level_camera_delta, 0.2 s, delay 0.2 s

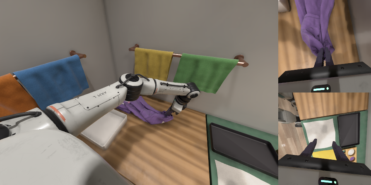R 453 343 8, 0 99 12, 70 -9 71, 69. L 196 515 422, -21 95 23, 50 -10 86, 7. Base. Head 35 38. Camera 1356, 0 62 79, 100 0 0

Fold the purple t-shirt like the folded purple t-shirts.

R500500500500500500500 L541492485499509488497 B500500500
